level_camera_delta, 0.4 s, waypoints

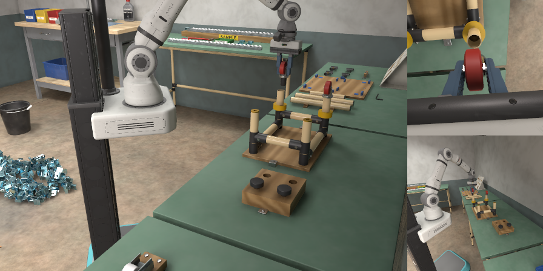R 307 372 1453, -1 100 0, -87 -1 49, 29. Base. Camera 614, -1 40 92, 100 2 0

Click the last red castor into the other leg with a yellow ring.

R489508483500500500491 B500500500
